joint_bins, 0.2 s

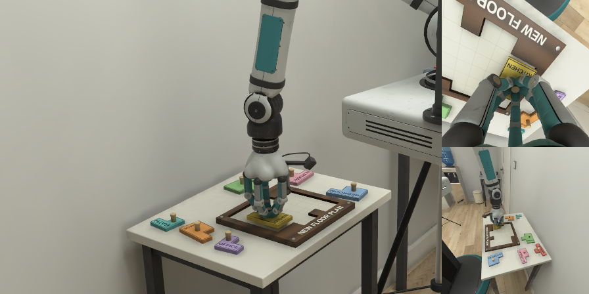R joints -27 48 120 0 12 -50, 425 184 47, 0 0 -100, 22 98 0, 8, tips 0 -12 146, 11 -4 146, 7 9 146, -7 10 146, -11 -4 146. Torso joints 812. Base. Camera -769 1166 752, 77 -55 -33, -60 -80 -6

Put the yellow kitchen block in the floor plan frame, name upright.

128 130 128 125 124 133 0 128 128 128 128 128 128 128 128 128 128 128 128 128 128 128 128 128 128 128
